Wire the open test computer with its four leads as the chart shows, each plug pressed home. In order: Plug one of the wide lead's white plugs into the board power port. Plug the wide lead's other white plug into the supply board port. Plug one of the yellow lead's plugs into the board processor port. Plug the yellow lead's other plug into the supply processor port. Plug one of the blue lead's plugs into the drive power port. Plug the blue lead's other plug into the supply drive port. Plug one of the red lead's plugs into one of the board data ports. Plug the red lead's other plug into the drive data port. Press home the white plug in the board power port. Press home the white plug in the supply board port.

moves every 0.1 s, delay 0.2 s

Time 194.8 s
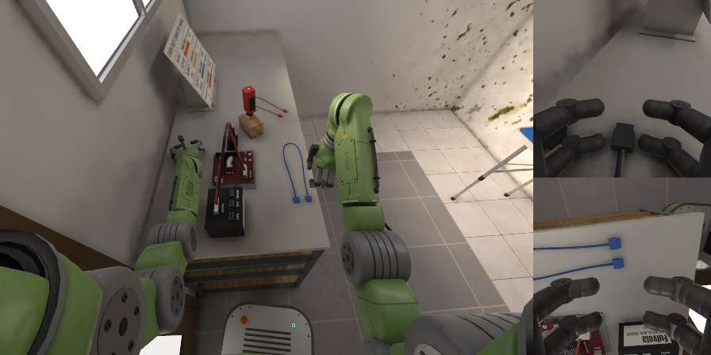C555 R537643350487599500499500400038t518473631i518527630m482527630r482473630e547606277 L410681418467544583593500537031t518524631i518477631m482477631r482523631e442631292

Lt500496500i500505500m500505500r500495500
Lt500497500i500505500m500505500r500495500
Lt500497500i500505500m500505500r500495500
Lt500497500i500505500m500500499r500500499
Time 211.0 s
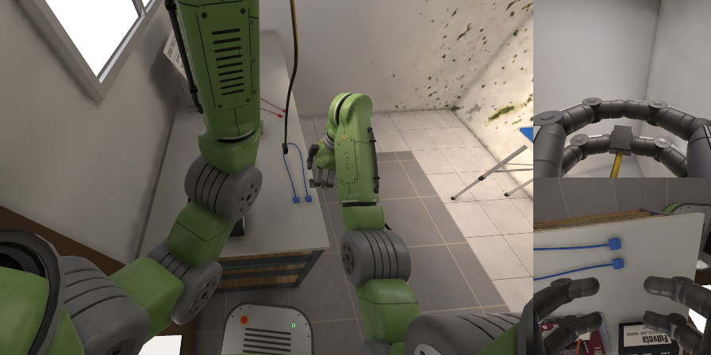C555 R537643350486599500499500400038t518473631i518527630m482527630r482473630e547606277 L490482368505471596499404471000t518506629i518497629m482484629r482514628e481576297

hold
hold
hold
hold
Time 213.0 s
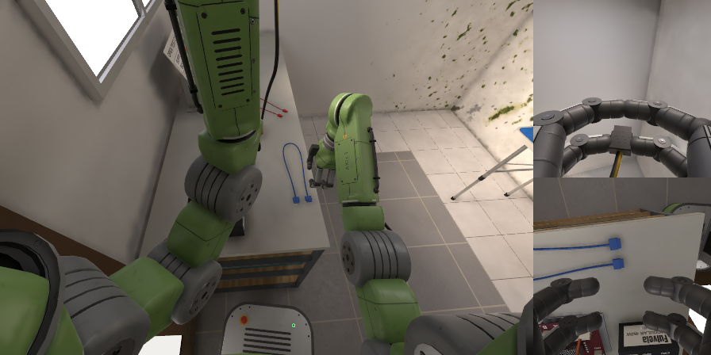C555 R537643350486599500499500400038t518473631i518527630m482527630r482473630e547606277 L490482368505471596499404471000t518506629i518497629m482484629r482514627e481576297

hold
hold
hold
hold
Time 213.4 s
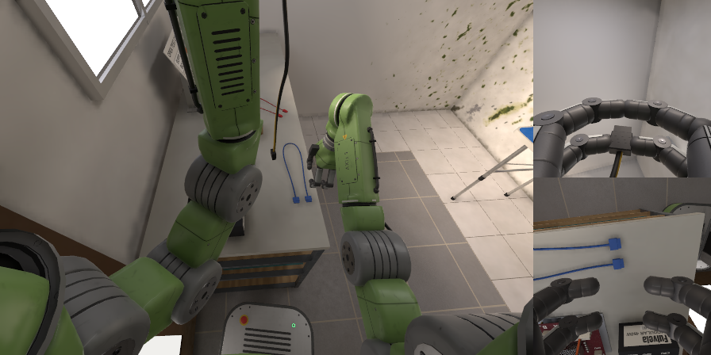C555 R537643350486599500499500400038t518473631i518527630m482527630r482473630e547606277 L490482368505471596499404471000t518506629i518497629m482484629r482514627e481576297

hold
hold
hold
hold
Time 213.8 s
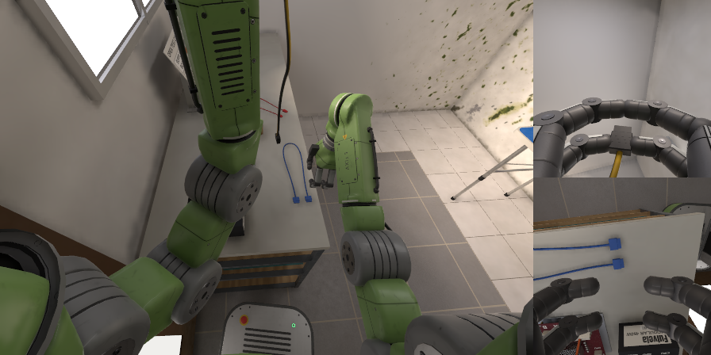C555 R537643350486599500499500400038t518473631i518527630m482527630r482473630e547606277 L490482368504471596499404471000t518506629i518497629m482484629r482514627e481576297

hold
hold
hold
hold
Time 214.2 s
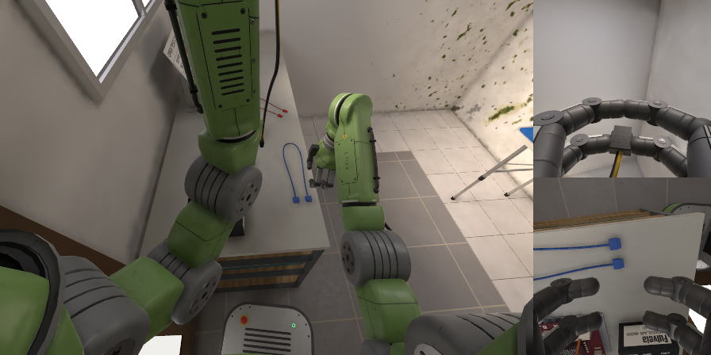C555 R537643350486599500499500400038t518473631i518527630m482527630r482473630e547606277 L490482368504471596499404471000t518506629i518497629m482484629r482514627e481576297

hold
hold
hold
hold
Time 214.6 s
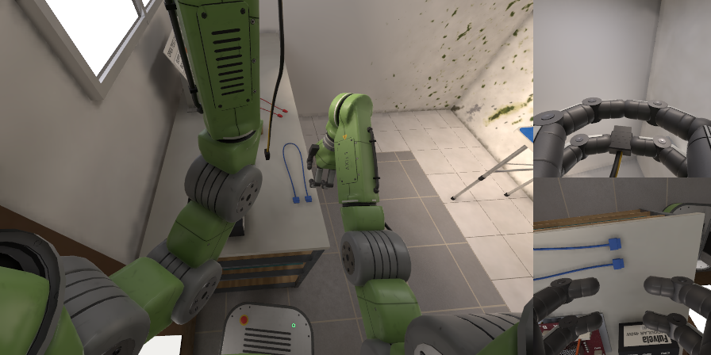C555 R537643350486599500499500400038t518473631i518527630m482527630r482473630e547606277 L490482368505471596499404471000t518506629i518497629m482484629r482514627e481576297

hold
hold
hold
hold
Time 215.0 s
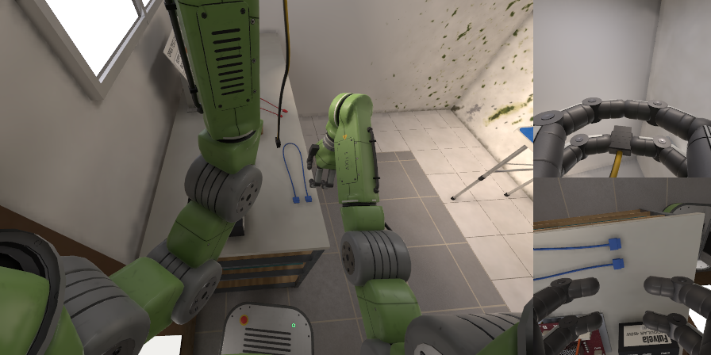C555 R537643350486599500499500400038t518473631i518527630m482527630r482473630e547606277 L490482368504471596499404471000t518506629i518497629m482484629r482514627e481576297

hold
hold
hold
hold
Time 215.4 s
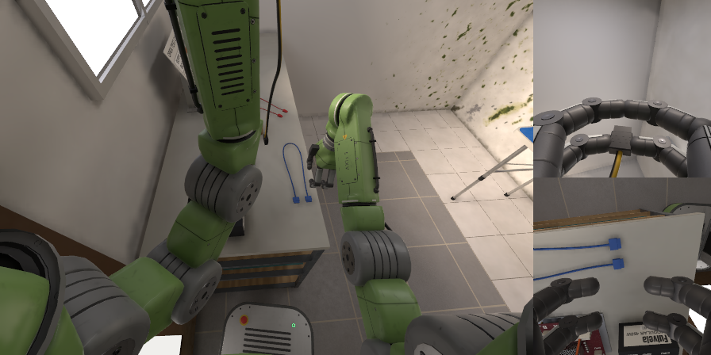C555 R537643350486599500499500400038t518473631i518527630m482527630r482473630e547606277 L490482368504471596499404471000t518506629i518497629m482484629r482514627e481576297

hold
hold
hold
hold
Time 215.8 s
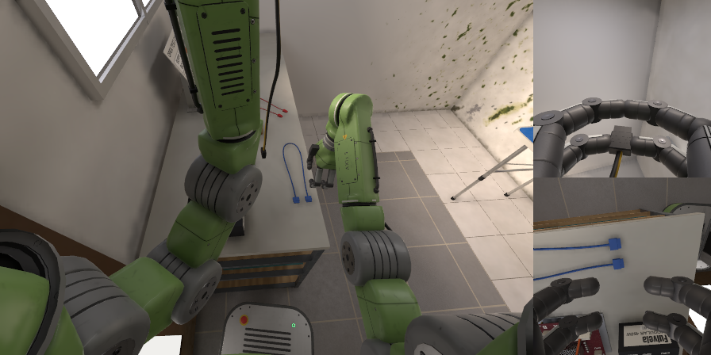C555 R537643350486599500499500400038t518473631i518527630m482527630r482473630e547606277 L490482368505471596499404471000t518506629i518497629m482484629r482514627e481576297

hold
hold
hold
hold
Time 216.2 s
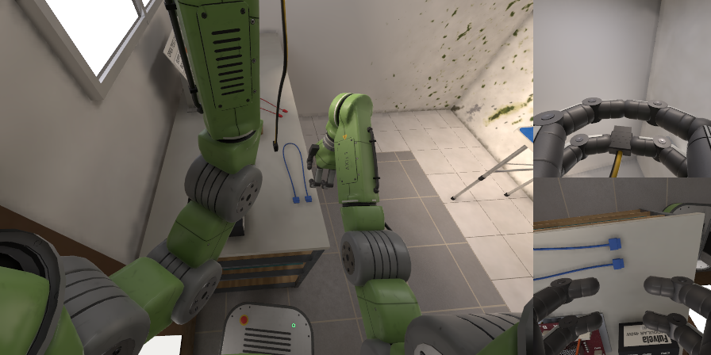C555 R537643350486599500499500400038t518473631i518527630m482527630r482473630e547606277 L490482368505471596499404471000t518506629i518497629m482484629r482514627e481576297

hold
hold
hold
hold
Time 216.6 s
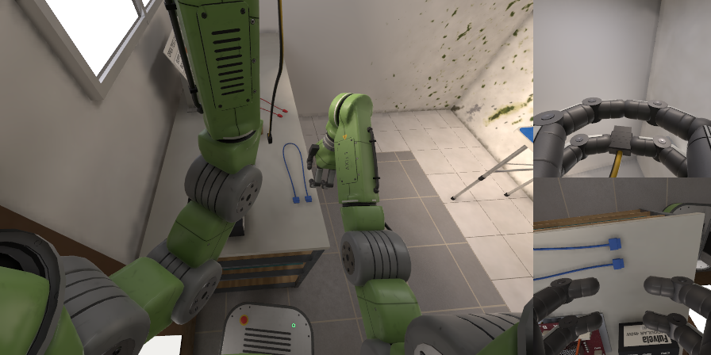C555 R537643350486599500499500400038t518473631i518527630m482527630r482473630e547606277 L490482368504471596499404471000t518506629i518497629m482484629r482514627e481576297

hold
hold
hold
hold
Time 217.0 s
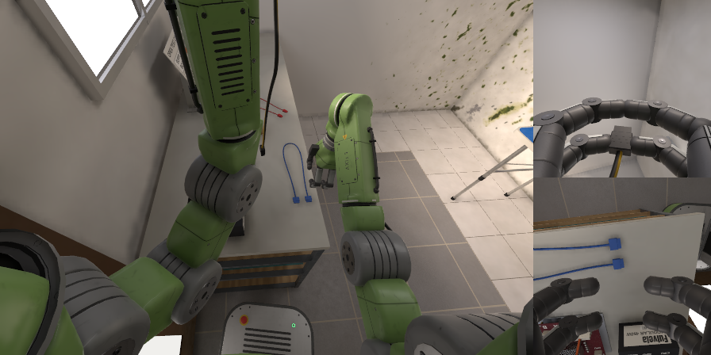C555 R537643350486599500499500400038t518473631i518527630m482527630r482473630e547606277 L490482368504471596499404471000t518506629i518497629m482484629r482514627e481576297

hold
hold
hold
hold
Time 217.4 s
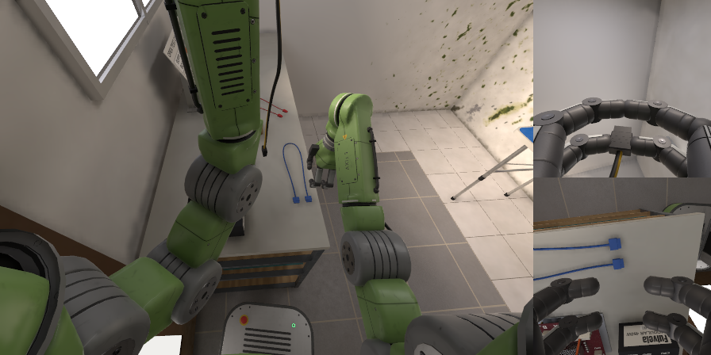C555 R537643350486599500499500400038t518473631i518527630m482527630r482473630e547606277 L490482368505471596499404471000t518506629i518497629m482484629r482514627e481576297

hold
hold
hold
hold
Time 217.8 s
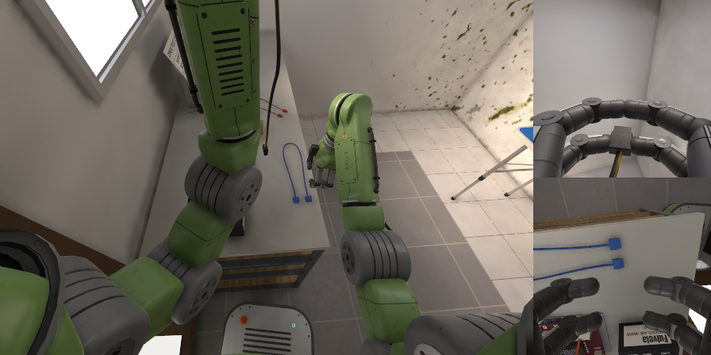C555 R537643350486599500499500400038t518473631i518527630m482527630r482473630e547606277 L490482368504471596499404471000t518506629i518497629m482484629r482514627e481576297

hold
hold
hold
hold
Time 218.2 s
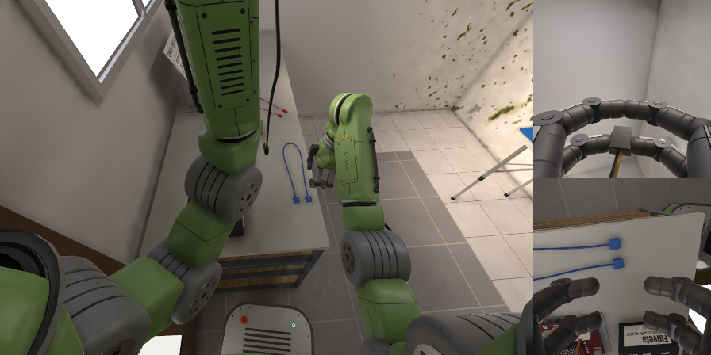C555 R537643350486599500499500400038t518473631i518527630m482527630r482473630e547606277 L490482368504471596499404471000t518506629i518497629m482484629r482514627e481576297

hold
hold
hold
hold
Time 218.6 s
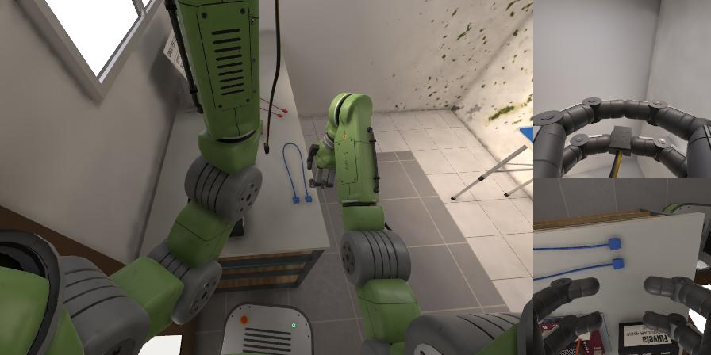C555 R537643350486599500499500400038t518473631i518527630m482527630r482473630e547606277 L490482368504471596499404471000t518506629i518497629m482484629r482514627e481576297

hold
hold
hold
hold
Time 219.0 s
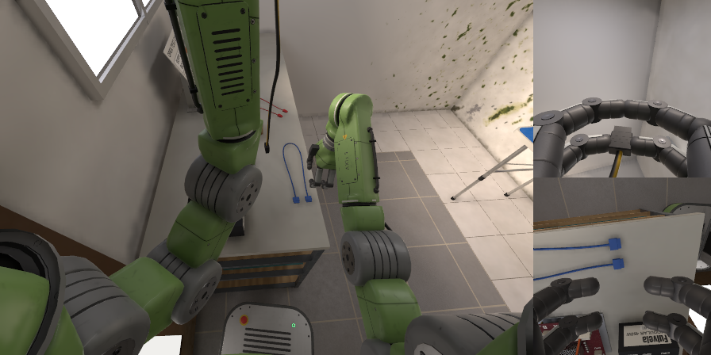C555 R537643350486599500499500400038t518473631i518527630m482527630r482473630e547606277 L490482368504471596499404471000t518506629i518497629m482484629r482514627e481576297

hold
hold
hold
hold
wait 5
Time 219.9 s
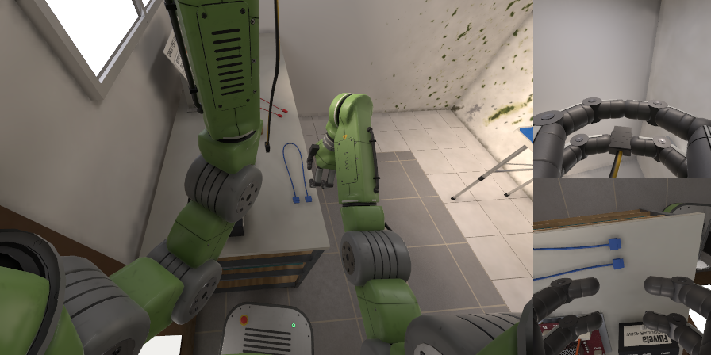C555 R537643350486599500499500400038t518473631i518527630m482527630r482473630e547606277 L490482368504471596499404471000t518506629i518497629m482484629r482514627e481576297

hold
hold
hold
hold
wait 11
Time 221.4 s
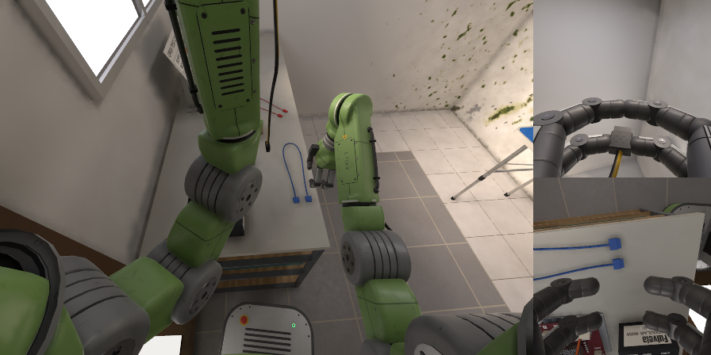C555 R537643350486599500499500400038t518473631i518527630m482527630r482473630e547606277 L490482368504471596499404471000t518506629i518497629m482484629r482514627e481576297

hold
hold
hold
hold
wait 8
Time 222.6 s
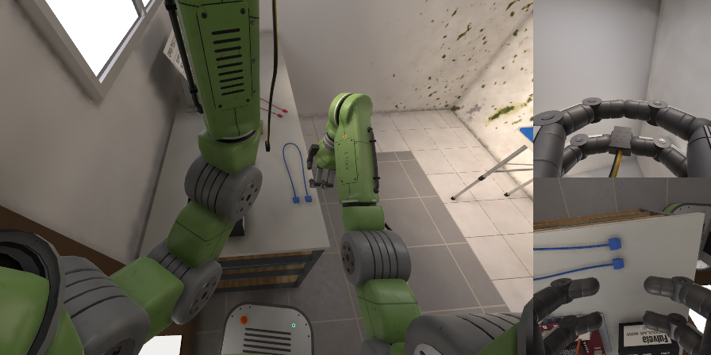C555 R537643350486599500499500400038t518473631i518527630m482527630r482473630e547606277 L490482368504471596499404471000t518506629i518497629m482484629r482514627e481576297

hold
hold
hold
hold
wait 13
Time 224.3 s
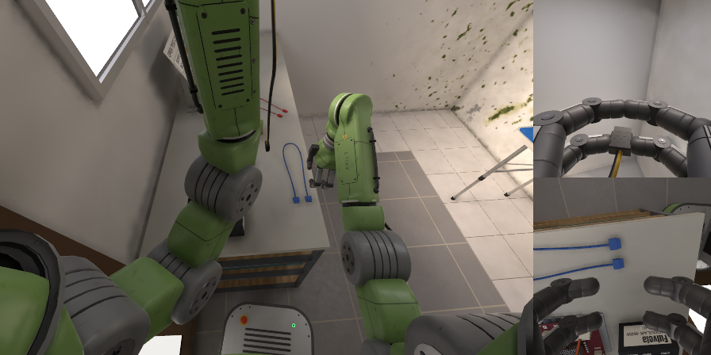C555 R537643350486599500499500400038t518473631i518527630m482527630r482473630e547606277 L490482368504471596499404471000t518506629i518497629m482484629r482514627e481576297

hold
hold
hold
hold
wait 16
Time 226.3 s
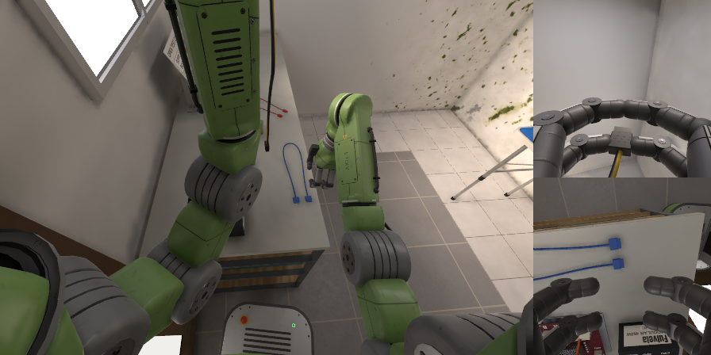C555 R537643350486599500499500400038t518473631i518527630m482527630r482473630e547606277 L490482368504471596499404471000t518506629i518497629m482484629r482514627e481576297

hold
hold
hold
hold
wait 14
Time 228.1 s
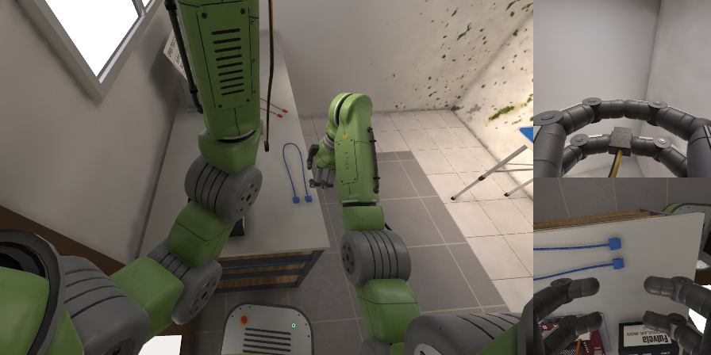C555 R537643350486599500499500400038t518473631i518527630m482527630r482473630e547606277 L490482368504471596499404471000t518506629i518497629m482484629r482514627e481576297

hold
hold
hold
hold
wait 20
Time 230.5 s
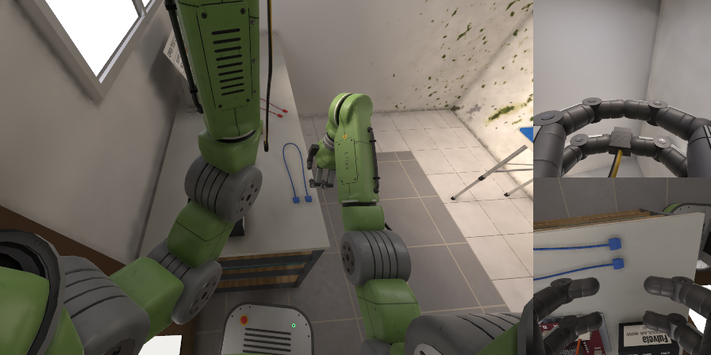C555 R537643350486599500499500400038t518473631i518527630m482527630r482473630e547606277 L490482368504471596499404471000t518506629i518497629m482484629r482514627e481576297

hold
hold
hold
hold
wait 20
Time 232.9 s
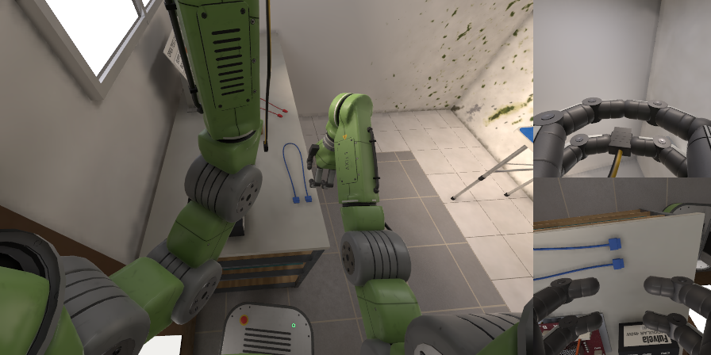C555 R537643350486599500499500400038t518473631i518527630m482527630r482473630e547606277 L490482368504471596499404471000t518506629i518497629m482484629r482514627e481576297

hold
hold
hold
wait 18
Lt500483486m500528480r500475484
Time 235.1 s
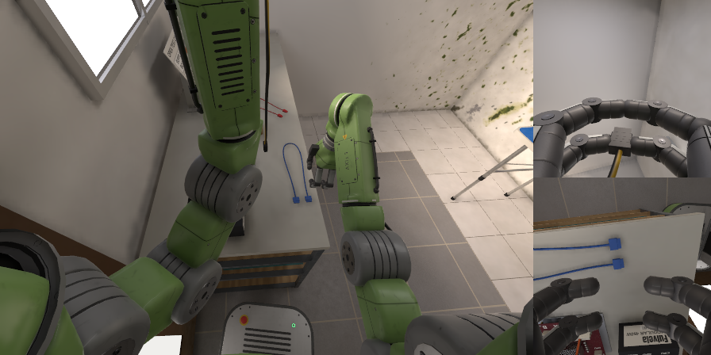C555 R537643350486599500499500400038t518473631i518527630m482527630r482473630e547606277 L490482368504471596499404471000t518506629i518497629m482484629r482514627e481576297

hold
hold
hold
hold
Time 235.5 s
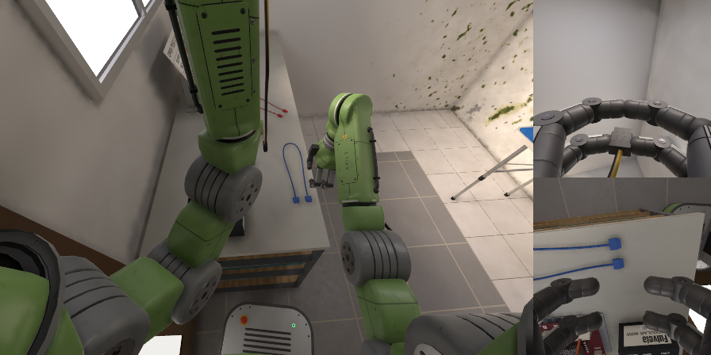C555 R537643350486599500499500400038t518473631i518527630m482527630r482473630e547606277 L490482368504471596499404471000t518506629i518497629m482484629r482514627e481576297

hold
hold
hold
hold
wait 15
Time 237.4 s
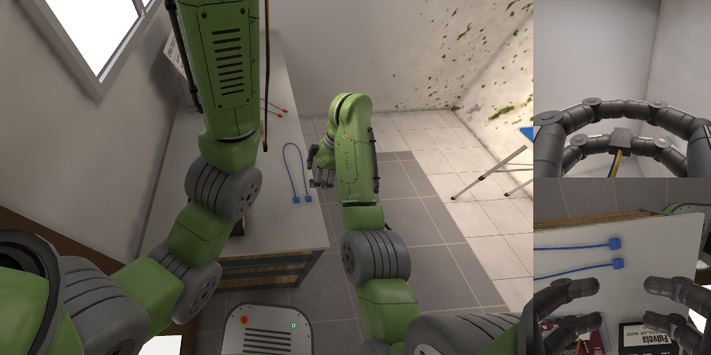C555 R537643350486599500499500400038t518473631i518527630m482527630r482473630e547606277 L490482368505471596499404471000t518506629i518497629m482484629r482514627e481576297

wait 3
R497499499 L500502498
R495498499 L500506498
R491497499501500501500 L500511498
R488497499501499503500 L500516498
R484497499502498504500e498500500 L500521499e499511497
R482496500502497505500 L500524499
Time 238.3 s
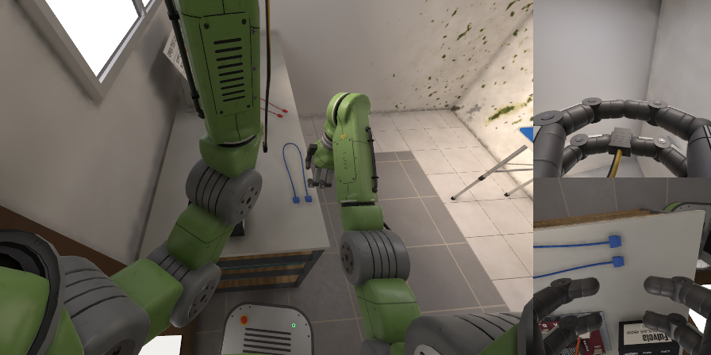C555 R535643350486599500499500400038t518473631i518527630m482527630r482473630e546606277 L490484368505471596499404471000t518506629i518497629m482484629r482514627e481578297

R481495500503496506500 L501527499
R481495500503496507500 L501528499
R481496500503496507500 L501527499
R482496500502496506500e498501500 L501526499
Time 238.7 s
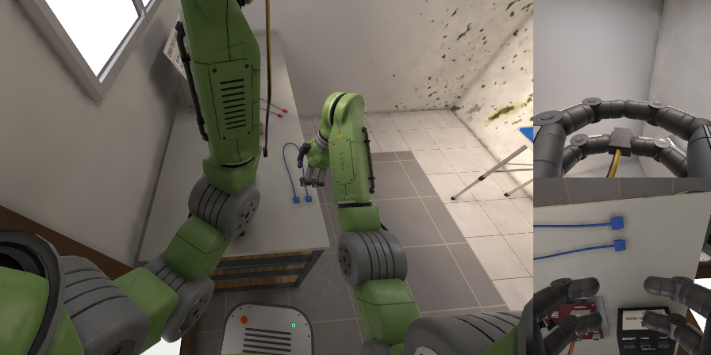C555 R529641350481598502502502400038t518473631i518527630m482527630r482473630e545607277 L491493368505471595499404471000t518506629i518497629m482484629r482514627e480588294

R484496500502497505500 L501523499
R486496499501498503500 L501520499
R489497499501499502500 L500514498
R493498499 L500509499
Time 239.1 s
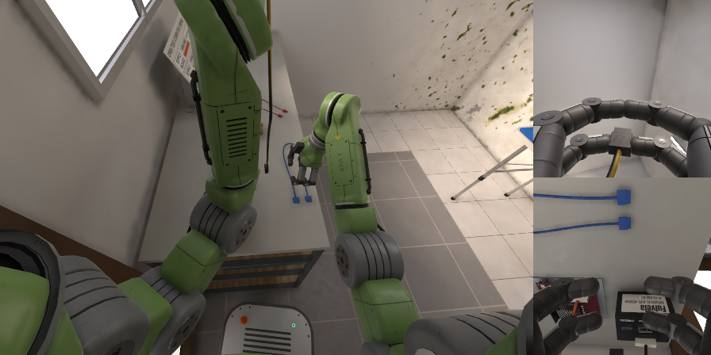C555 R520640351471596504508507400038t518473631i518527630m482527630r482473630e545608276 L491505368505471595499404471000t518506629i518497629m482484629r482514627e478598291

R497499499 L500504499
hold
hold
hold
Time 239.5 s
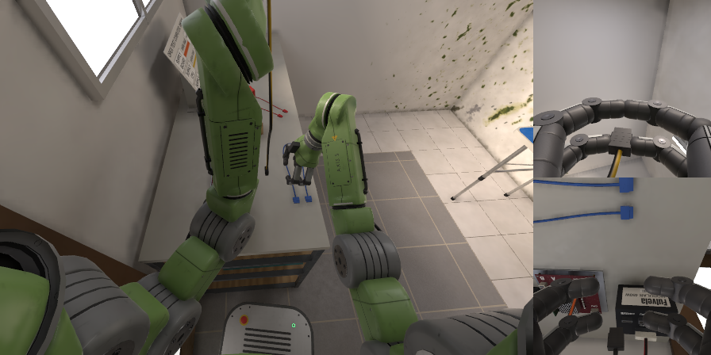C555 R517639351470595505508507401038t518473631i518527630m482527630r482473630e544609277 L492510368505471596499404471000t518506629i518497629m482484629r482514627e477602289

hold
hold
hold
hold
hold
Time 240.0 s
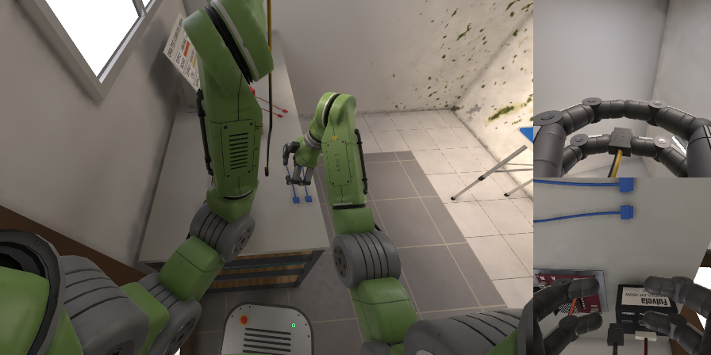C555 R517639351469595505508507401038t518473631i518527630m482527630r482473630e544609277 L492510368505471596499404471000t518506629i518497629m482484629r482514627e477602289

hold
hold
hold
hold
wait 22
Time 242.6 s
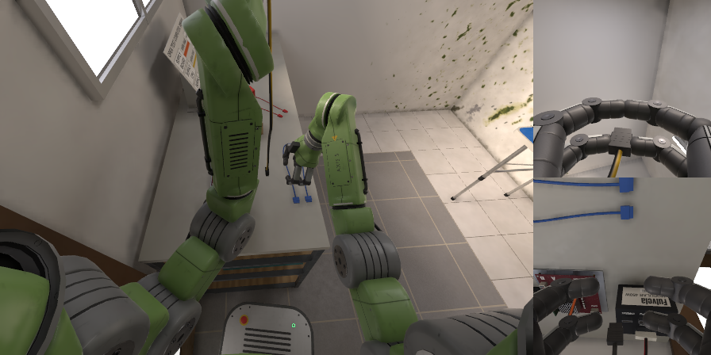C555 R517639351469595505508507401038t518473631i518527630m482527630r482473630e544609277 L492510368504471596499404471000t518506629i518497629m482484629r482514627e477602289

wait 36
R497500499500500499500t500503500i500498500m500498500r500502500
R493501499t500503499i500497499m500497499r500503499
R487503500500500498500t500508497i500489496m500489496r500511496
R482503500500500498500t500501500i500498500m500498500r500502500
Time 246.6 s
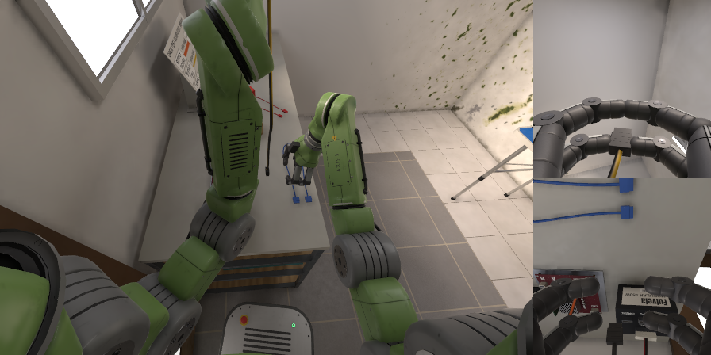C555 R517639351470595505508507401037t518474631i518527630m482527630r482473630e544609277 L492510368505471596499404471000t518506629i518497629m482484629r482514627e477602289

R478503501t500505498i500491497m500491497r500509497
R477502501t500497501i500504502m500504502r500496502
R479500502t500497501m500504502
R484500501
